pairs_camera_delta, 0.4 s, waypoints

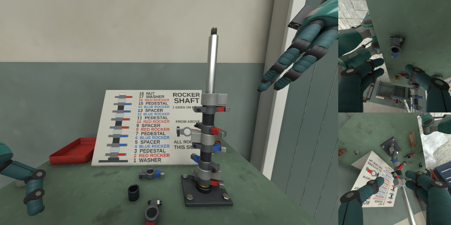R 205 -62 229, -56 78 27, -42 1 -91, 43, tips 0 -30 145, 12 29 146, -12 30 146. L -233 162 163, 57 82 2, 5 -6 100, 42, tips 0 30 145, 12 -29 146, -12 -29 146. Base. Head 0 11. Camera 262, 0 -98 -19

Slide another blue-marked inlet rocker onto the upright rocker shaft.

R: position x=+0 y=+0 z=+0 grip=+1 thumb thumb_x=+0 thumb_y=+0 thumb_z=+0 index index_x=+0 index_y=+0 index_z=+0 middle middle_x=+0 middle_y=+0 middle_z=+0 | L: position x=-5 y=+5 z=-2 rotation rx=+0.0 ry=+0.0 rz=+0.2 grip=+1 thumb thumb_x=+0 thumb_y=+0 thumb_z=+0 index index_x=+0 index_y=+0 index_z=+0 middle middle_x=+0 middle_y=+1 middle_z=+0 | base forward=+0 left=+0 turn_left=+0.0
